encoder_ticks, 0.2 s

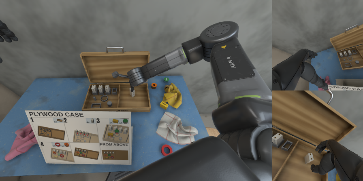R joints 100 36 -125 110 -136 69 -58, 503 -184 133, 9 8 -99, 88 -48 4, 50, tips 15 14 124, 24 79 125, 7 79 126, -10 40 66, -21 39 60. L joints 101 42 -54 104 74 -111 54, 456 195 497, 0 0 -100, -100 0 0, 96, tips 15 12 123, 21 -106 124, 4 -106 125, -13 -107 122, -28 -104 102. Torso joints 341. Base. Head -22 50. Camera 70 -29 648, 59 -24 -77, -37 -93 1
3189,2460,621,3298,499,2829,1390,50,15,14,124,24,79,125,7,79,126,-10,40,66,-21,39,60,3199,2521,1431,3233,2893,789,2658,96,15,12,123,21,-106,124,4,-106,125,-13,-107,122,-28,-104,102,341,0,0,2048,1798,2616

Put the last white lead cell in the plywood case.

3207,2455,607,3274,529,2773,1274,50,15,14,124,24,79,125,7,79,126,-10,40,66,-21,39,60,3197,2521,1430,3233,2892,790,2658,96,15,12,123,21,-106,124,4,-106,125,-13,-107,122,-28,-104,102,341,0,0,2048,1798,2616
